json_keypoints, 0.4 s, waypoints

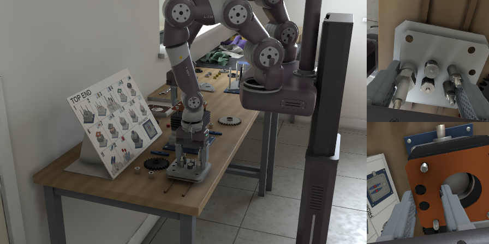R 383 54 164, -1 0 -100, -100 0 1, 38. L 252 294 47, -1 -1 -100, 100 0 -1, 77. Base. Camera -159 1514 694, 32 -88 -36, -94 -34 0
{"right": {"points": [383.6, 54.0, 284.1, 412.1, 53.8, 163.9, 353.7, 53.7, 164.2]}, "left": {"points": [253.7, 294.6, 166.8, 300.8, 293.8, 46.4, 204.2, 294.1, 47.3]}, "base": [0.0, 0.0, 0.000]}

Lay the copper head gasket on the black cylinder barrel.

{"right": {"points": [383.8, 54.1, 260.4, 392.9, 53.9, 140.3, 372.9, 53.8, 140.5]}, "left": {"points": [253.7, 294.7, 168.3, 295.8, 293.8, 47.9, 209.3, 294.1, 48.7]}, "base": [-0.2, 0.0, 0.000]}
